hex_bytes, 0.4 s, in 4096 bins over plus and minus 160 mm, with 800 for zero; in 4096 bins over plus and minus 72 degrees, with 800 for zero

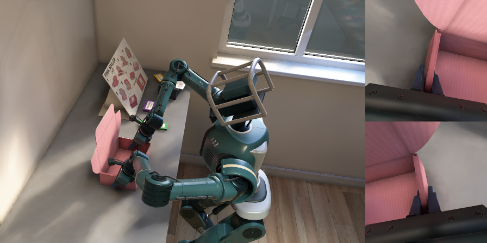R -142 1147 1175, -50 86 9, 19 1 98, 10. L -188 1158 949, -50 86 10, 19 0 98, 9. Base. Camera 2031, 6 64 77, 100 -9 0

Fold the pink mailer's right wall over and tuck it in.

7BE7FB86F800800800ED4800800800800800800ECC800800800
